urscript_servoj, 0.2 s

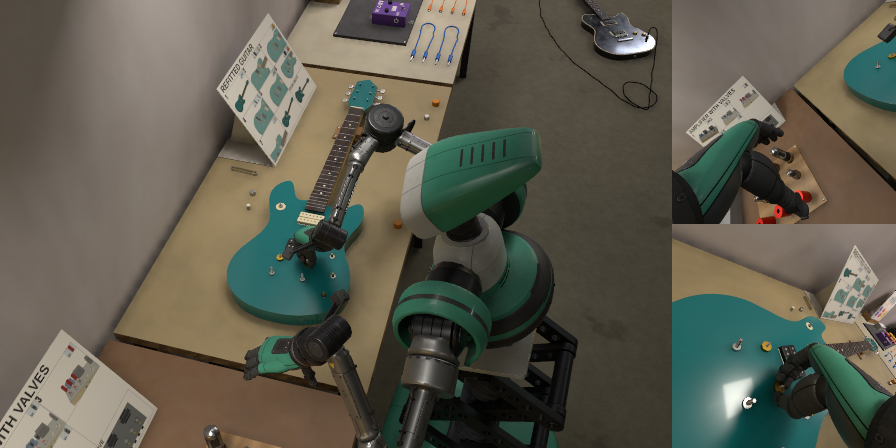R joints 120 15 -102 110 73 -103 131, 475 -2 59, 1 0 -100, 77 -64 1, 11, tips 14 33 124, 23 60 125, 6 57 125, -11 43 56, -22 42 51. L joints 0 70 73 128 92 -113 20, 336 415 258, 0 0 -100, -100 0 0, 96, tips 15 12 123, 21 -106 124, 4 -106 125, -13 -107 122, -28 -104 102. Torso joints 142. Base. Camera -24 992 1400, 26 -62 -74, -93 -36 -3
servoj([2.1004, 0.2644, -1.7815, 1.9180, 1.2804, -1.7942, 2.2928]) # right
rq_move(227) # right
set_thumb([0.014, 0.033, 0.124]) # right
set_index([0.023, 0.060, 0.125]) # right
set_middle([0.006, 0.057, 0.125]) # right
set_ring([-0.011, 0.043, 0.056]) # right
set_little([-0.022, 0.042, 0.051]) # right
servoj([0.0034, 1.2227, 1.2762, 2.2259, 1.6051, -1.9679, 0.3467]) # left
rq_move(0) # left
set_thumb([0.015, 0.012, 0.123]) # left
set_index([0.021, -0.106, 0.124]) # left
set_middle([0.004, -0.106, 0.125]) # left
set_ring([-0.013, -0.107, 0.122]) # left
set_little([-0.028, -0.104, 0.102]) # left
set_torso([0.142])
set_base([0.000, 0.000, 0.0000])

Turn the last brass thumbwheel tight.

servoj([2.1826, 0.0805, -1.8936, 1.6475, 1.6285, -1.8684, 2.6979]) # right
rq_move(255) # right
set_thumb([0.020, 0.042, 0.121]) # right
set_index([0.023, 0.058, 0.124]) # right
set_middle([0.006, 0.052, 0.123]) # right
set_ring([-0.011, 0.044, 0.056]) # right
servoj([0.0023, 1.2233, 1.2735, 2.2251, 1.6040, -1.9649, 0.3470]) # left
set_base([0.000, 0.000, 0.0002])
